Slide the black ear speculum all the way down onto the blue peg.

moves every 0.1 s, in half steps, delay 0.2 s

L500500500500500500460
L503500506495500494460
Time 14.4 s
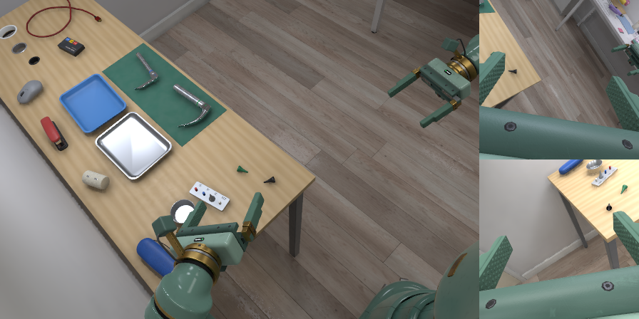C559 R585693392416535458462516591110e677700364 L486659321526540588591460492110e510679228

L508500517489498487460
L516500532479494476472
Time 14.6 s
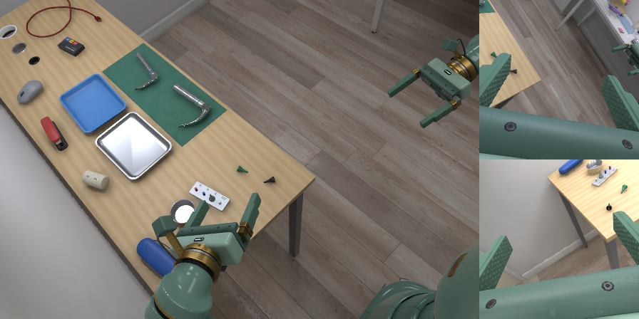C559 R585693392416535458462516591110e677700364 L486659321526541588591459492070e510679229

L523500546468492467500
R502498500 L526500553462488462500
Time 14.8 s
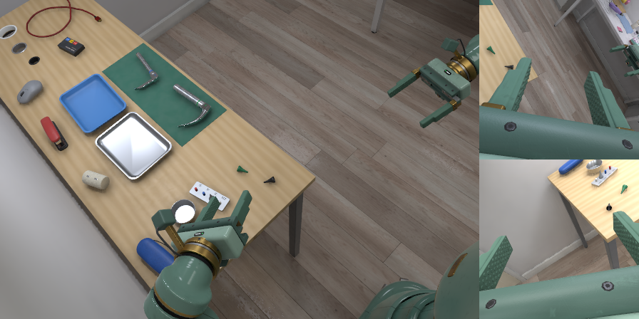C559 R585693391416535458462516591110e677700364 L487659323527543586589454495045e509678230

L526498555459486460500
L526500555460484462500e484462572
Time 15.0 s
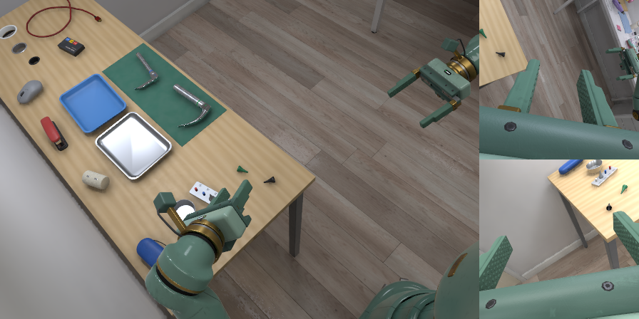C559 R585693392416535458462516591110e677700364 L490659330531552579580440508042e506673238

L526498555458484464500
L528500555458482466500
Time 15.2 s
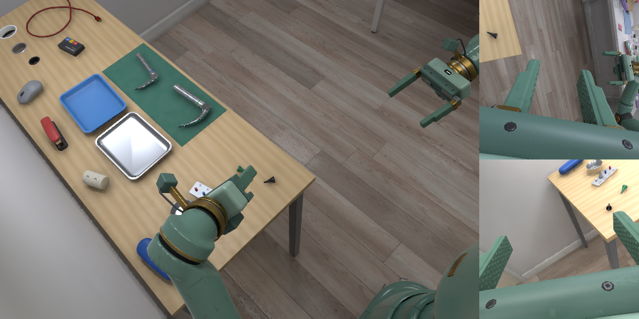C559 R585693392416535458462516591110e677700364 L493659334534557575572433518042e504671241

L528498555456480469500
L526500555455476471500
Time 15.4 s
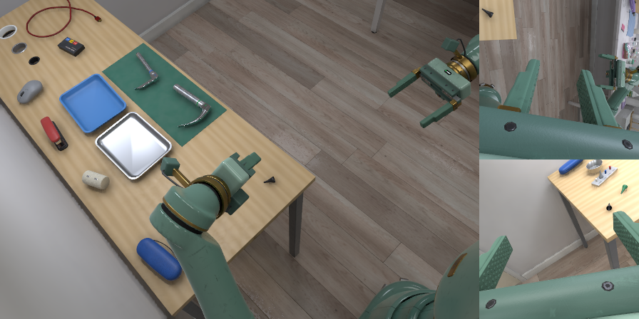C559 R585693391416535458462516591110e677700364 L495659340538564567562429532042e503667249

L524498556455476473500
L526498555455476473500
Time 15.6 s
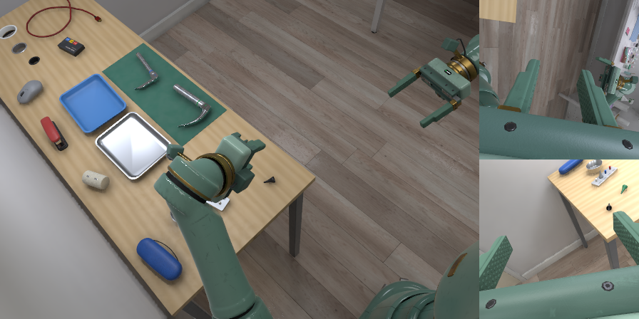C559 R585693392416535458462516591110e677700364 L498659346540569560551429548042e503661256

L526498553455474477500
L523498546460476482500
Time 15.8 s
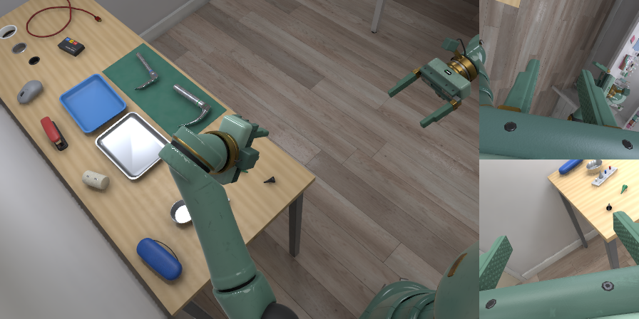C559 R585693392416535458462516591110e677700364 L501659352543575551539434564042e503655264

L518496534468482487500
L510498519481490494500
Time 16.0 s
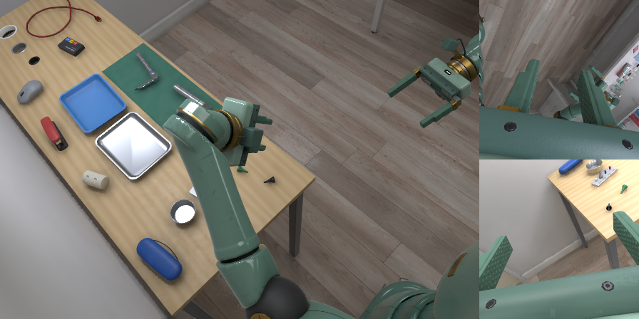C559 R585693392416535458462516591110e677700364 L504659358545580541526445579042e507646276

L503498508
L500500500500498500500
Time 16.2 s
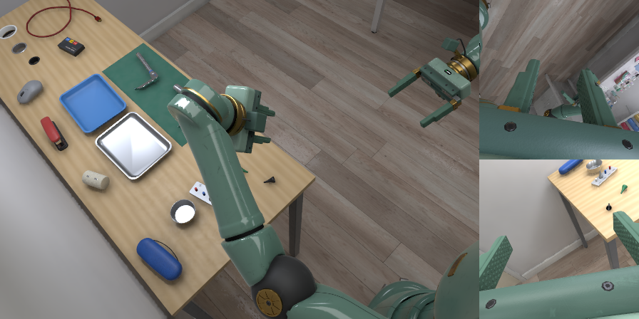C559 R585693392416535458462516591110e677700364 L505659360546581537521450584042e508643279

hold
hold
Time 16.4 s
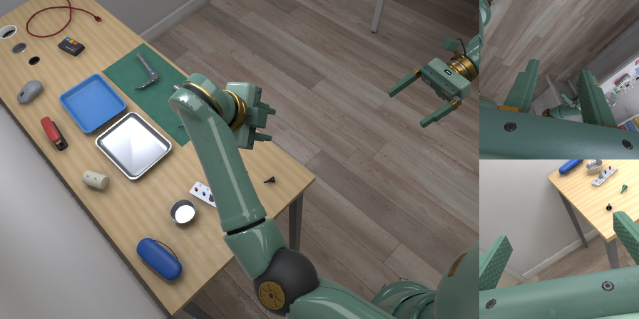C559 R585693392416535458462516591110e677700364 L505659361545582536520451585042e509642280

L500498500
R500502500 L500500500
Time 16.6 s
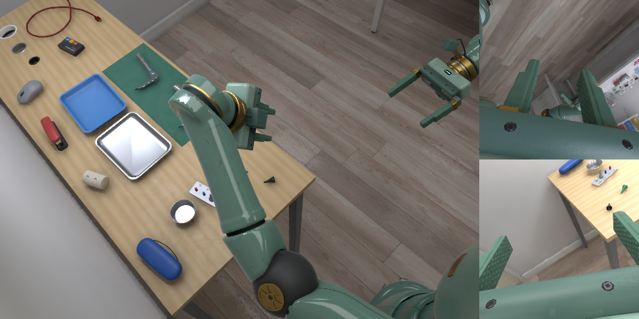C559 R585693392416535458462516591110e677700364 L505659361545581536520451585042e509642280

R500508498e511500505 L500506500e500506502
R500514498e519502512 L500516500e496514498
R500522500e520510514 L500524500e492520497
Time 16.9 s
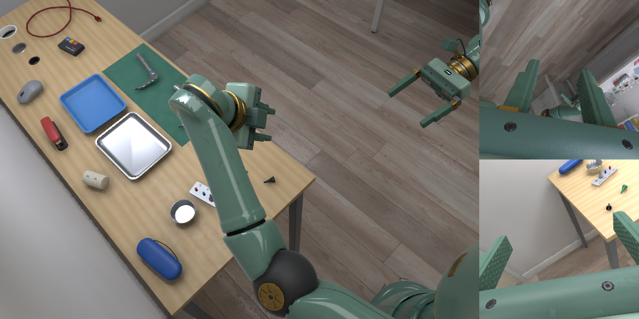C559 R585694392416535458462516591110e678700364 L505660361545581536520451585042e509642280

R500530500e517518512 L500530500e489526495
R500536498e517524510 L500534500e489534495
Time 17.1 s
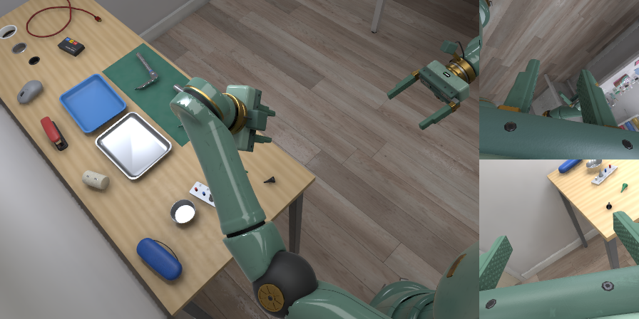C559 R585696392416535458462516591110e680701366 L505662361545581536520451585042e508645280

R502542498e517528510 L500542498e487540495
R502548500e515530510 L500550498e487546493
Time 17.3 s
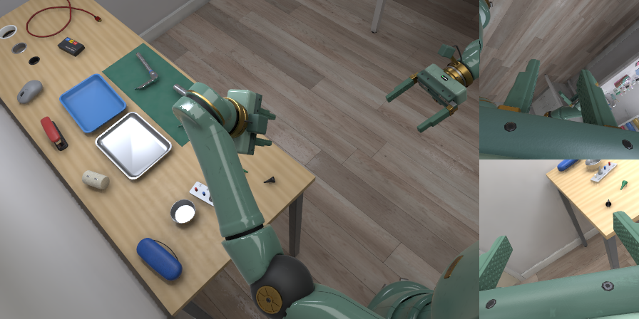C559 R585700392416535458462516591110e682703367 L505666361545581536520451585042e507648279

R500554500e513532509 L500554500e487548493
R500548500e511534507 L500548500e487546495
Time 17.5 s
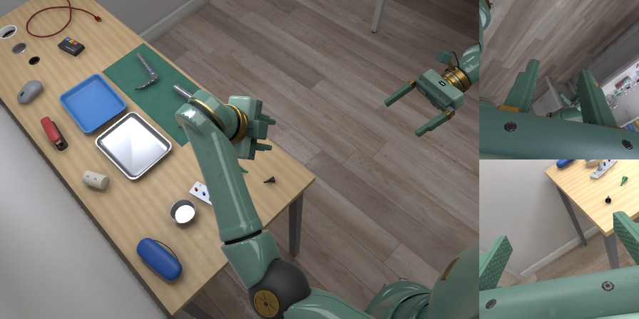C559 R585705392416535458462516591110e684706368 L505671361545582536520451585042e506653279

R500544500e509534507 L500544500e488544497
R500542500e507534507 L502542498e488544497
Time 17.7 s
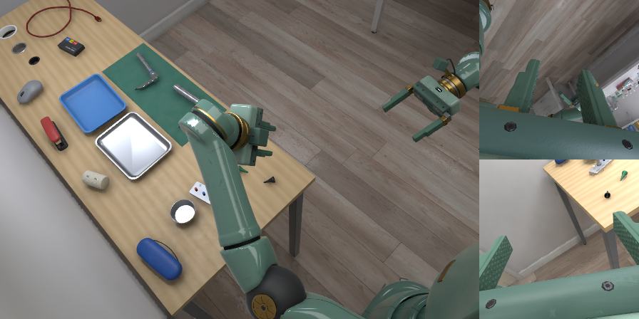C559 R585710392416535458462516591110e685710368 L505677361545581536520451585042e504658278

R502540498e507534507 L500538498e488542497
R502538498498500500500e507536507 L500540500500500498500e488544499
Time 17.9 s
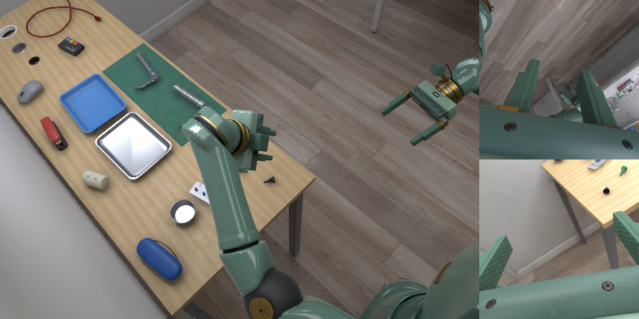C559 R585715392416535458462516591110e686713369 L505681361545581536520451585042e503663278

R500542498e505536508 L500542500e488546499
R500542500e505536508 L502542500e488546499
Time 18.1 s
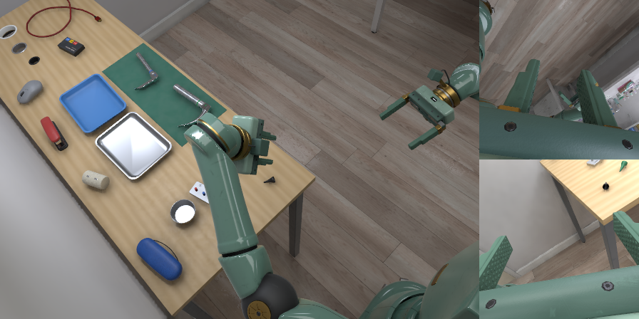C559 R585719392416535458462517591110e686717370 L505685361546581536520451585042e502667278

R500542500e505536508 L500542498e486546498
R502544500e505536506 L500546498e486548498
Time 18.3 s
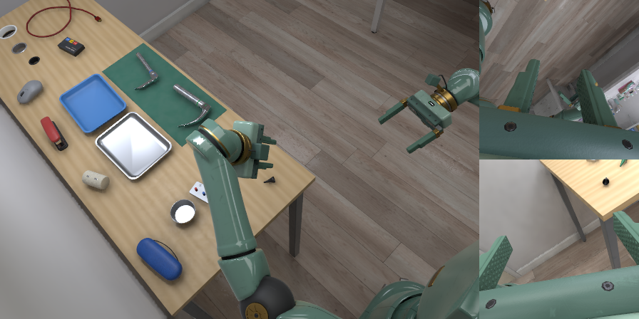C559 R585723392416534458462517591110e687719370 L505689361546581536520451585042e501670277

R500544498e505536506 L500544500e486546498
R500540500e505536506 L502540500e486544500
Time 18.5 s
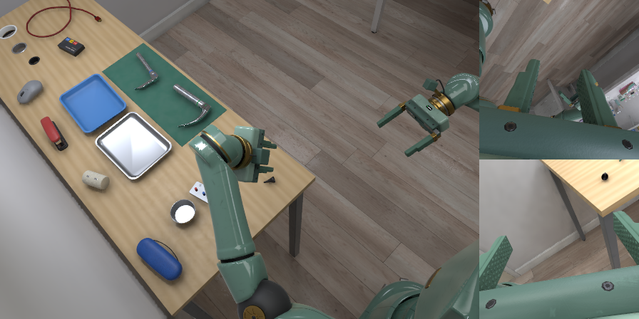C559 R585727392416534458462517591110e687723371 L505694361546581536519451585042e499675277

R500540500e503536508 L500540498e486546500
R500540498e503536506 L500540498e486546500
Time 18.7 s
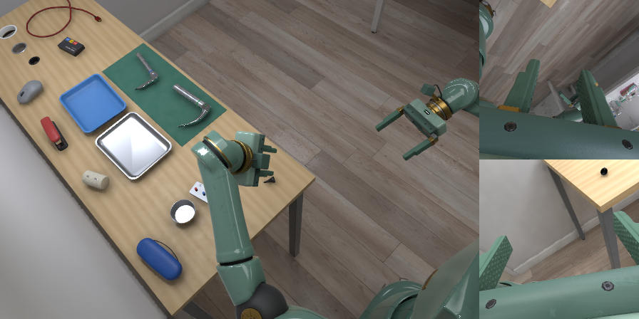C559 R585732392416534458462517591110e688726371 L505698361546581536519451585042e498679277

R500540498e505534506 L500540500e486544500
R502544500e505536506 L502546500e486546500
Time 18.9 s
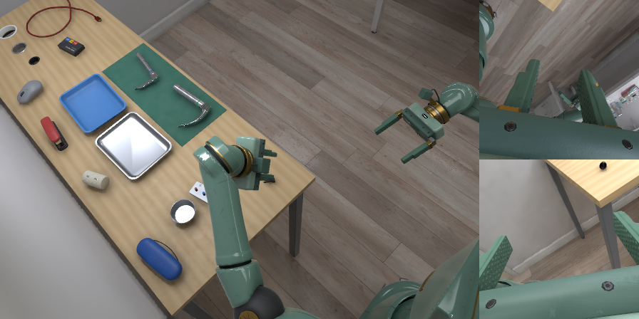C559 R585736392416534458462517591110e688730372 L505703361546581536519451585042e496684277

R502544500e503536506 L500544500e484546500
R500542498e503536506 L500542498e484548502
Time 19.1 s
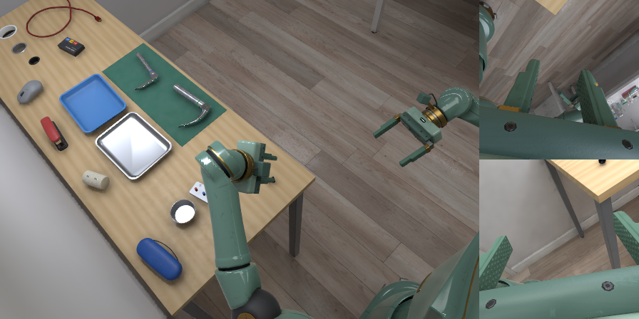C559 R585742392416535458462517591110e689735372 L505708361546581536520451585042e494692276

R500542498500500498500e503536506 L500542498e484548502
R502542500e503536506 L502542500e484546502
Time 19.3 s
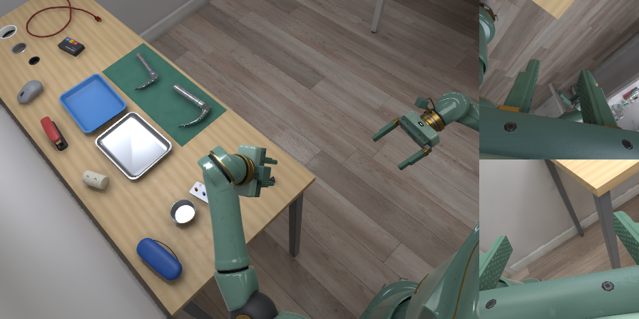C559 R585746392416534458462517591110e690739373 L505713361546581536520451585042e492697276

R500542500e502536504 L502544500e484546502
R500540500e502534504 L502540500e484544502
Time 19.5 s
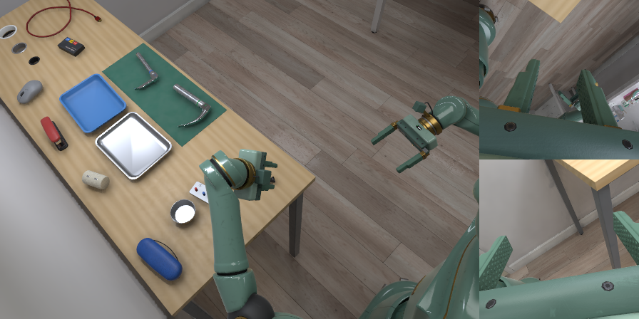C559 R585750392416535458462517591110e690741373 L505716361546581536520451585042e492699276

R500540498e502534504 L500540498e484546502
R502538498e502534504 L500538498e484544502
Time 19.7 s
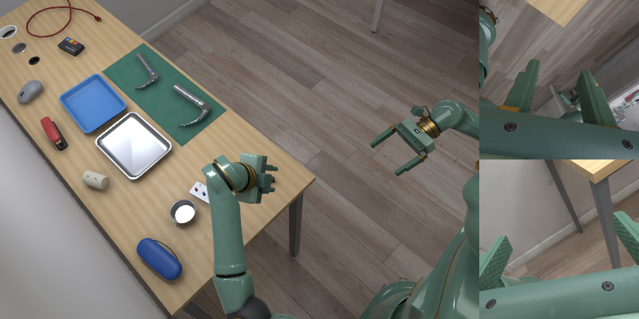C559 R585754392416535458462518591110e690745374 L505721361546581536520451585042e490704276

R500538498e502534504 L500538498e484544502
R500538500e502534504 L502538498e484544502
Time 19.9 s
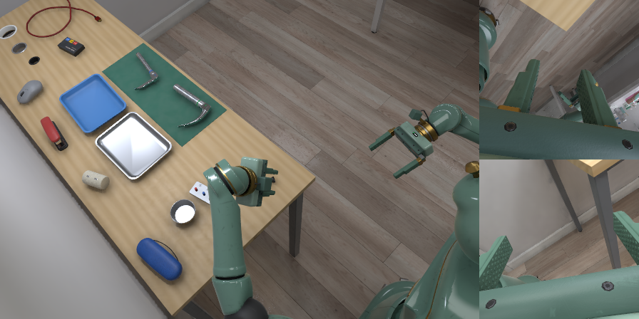C559 R585759392416535458462517591110e691750374 L505726361546581536519451585042e487711276

R500540500e502534504 L502542500e484544502
R502542500e502534502 L502542500e482544502
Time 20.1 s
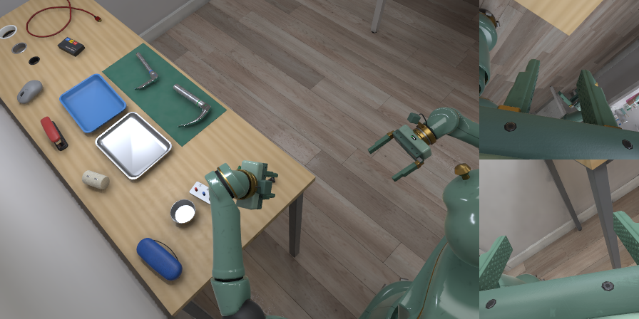C559 R585762392416535458462517591110e691752374 L505729361546581536519451585042e486714276

R502542498e502534502 L500540498e482544502
R500542498e502534502 L500540498e482546502
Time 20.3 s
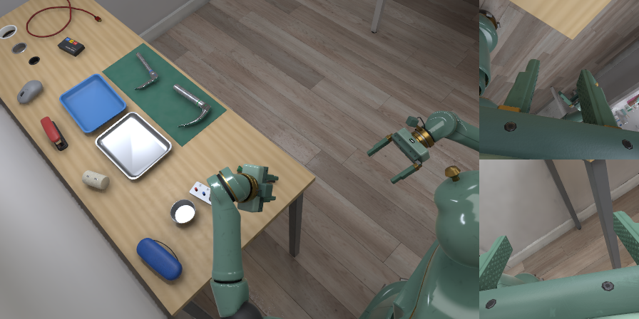C559 R585768392416535458462517591110e691757374 L505735361546581536520451585042e484721276

R500540498e502534502 L502540498e482546504
R502538498500500502500e502534502 L502540498e482544504
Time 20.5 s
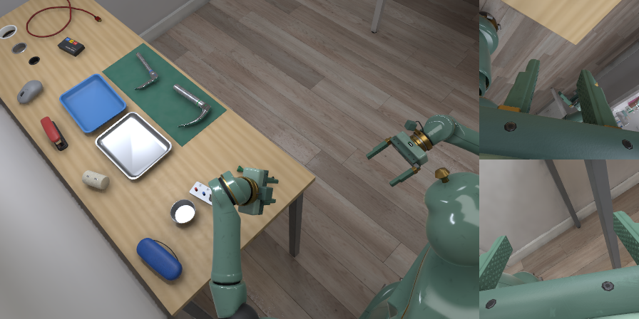C559 R585771392416535458462517591110e691759374 L505738361546581536519451585042e483723276

R502534500e502534502 L502534498e480542504
R500528500e500532504 L502528498e483536506
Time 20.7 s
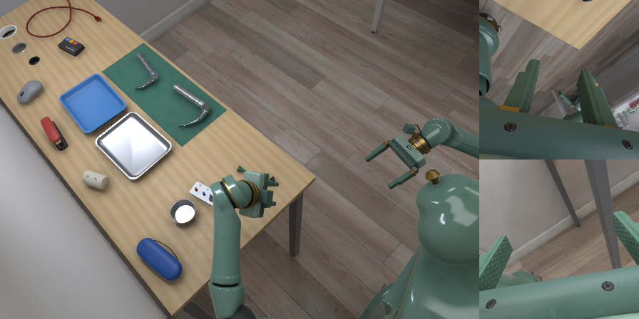C559 R585777392416535458462517591110e692764375 L505743361546581536519451585042e480730276

R500520498e500520504 L502520500e486524504
R502514498e502510502 L502512498500500502500e492512501
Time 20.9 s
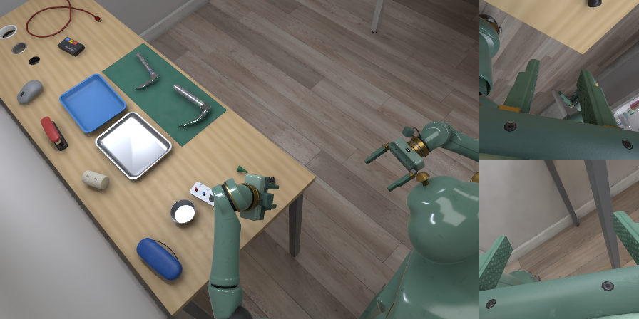C559 R585779392416535459462517591110e692766375 L505746361546581536519451585042e479733276

R502506498 Le496502498
L502500498
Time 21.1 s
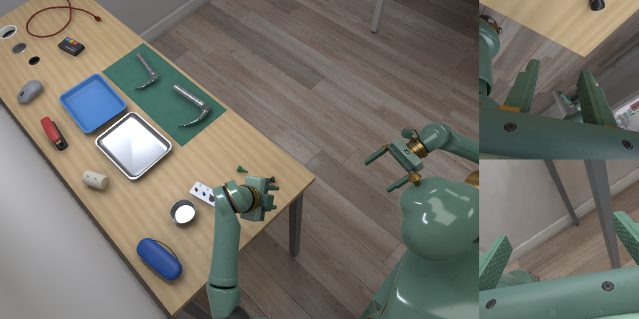C559 R585781392416535459462517591110e692768375 L505748361545581536520451585042e477736277

hold
hold
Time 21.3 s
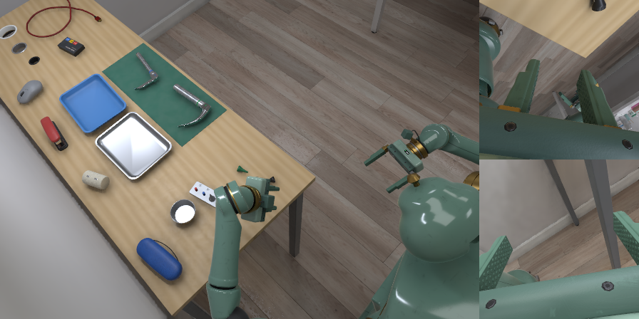C559 R585781392416535458462517591110e692769375 L505748361545582536520451585042e477736277

L499504508496498496500
L498506518489494495500
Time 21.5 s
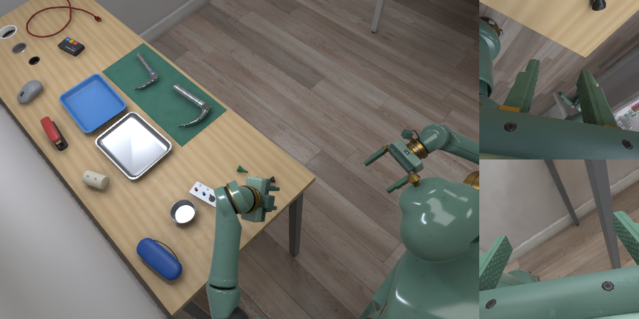C559 R585781392416535458462517591110e692769375 L505748361545582536520451585042e477736277

L498508532479488494500
L497510543473484493500
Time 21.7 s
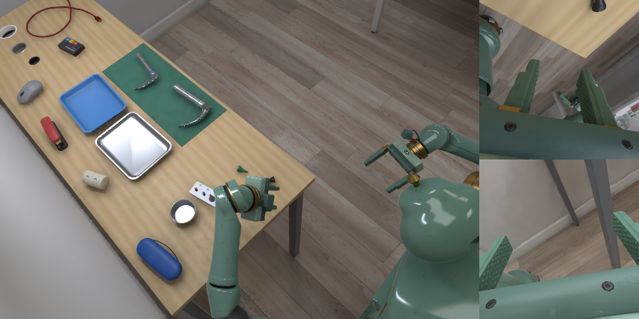C559 R585782392416535459462517591110e692769375 L505748363546582534517454587042e477735279

L493512549471482491500
L493514549471482493500
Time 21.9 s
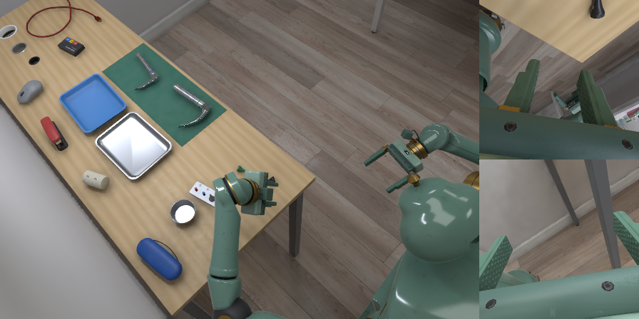C559 R585782392416535459462517591110e692769375 L505749367546584529511462592042e479732285

L493512549471482493500
L496512551471482495500
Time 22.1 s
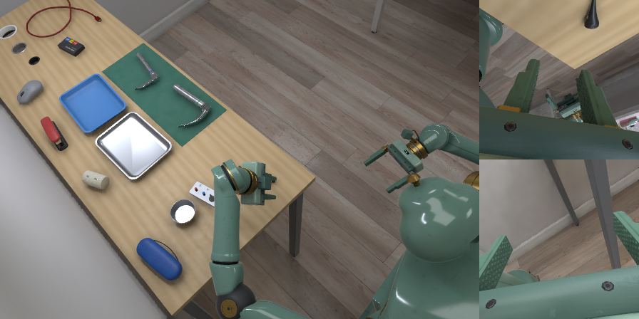C559 R585782392416535459462517591110e692769375 L504750371547585524506469595042e480731288

L493512549472482497500
L493512547472482497500
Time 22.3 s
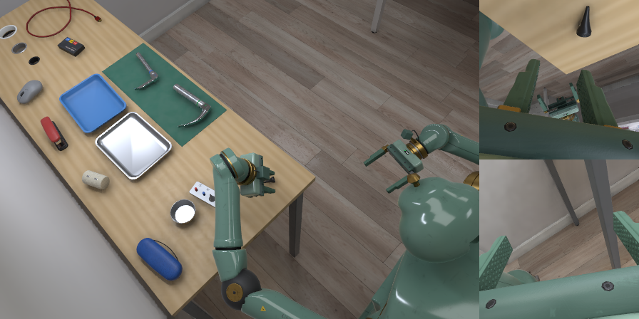C559 R585782392416535459462517591110e692769375 L503752376548586518500480598042e484727296

L496508539478484498500
L499506526484488500500
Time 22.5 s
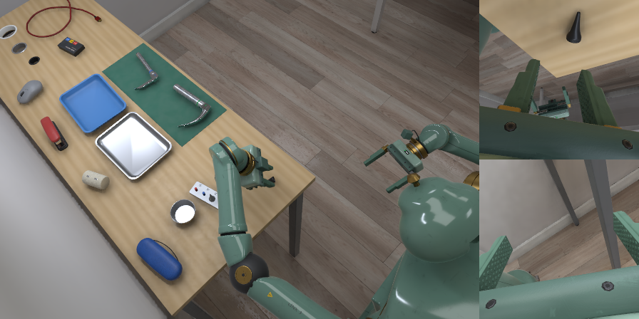C559 R585782392416535459462517591110e692769375 L503753381548587512493490599042e489723304

L497502512
L498500504
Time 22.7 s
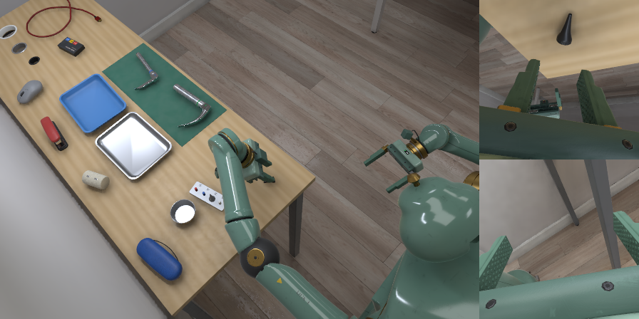C559 R585782392416535458462517591110e692769375 L503754385548587507488498599042e495720311

hold
hold
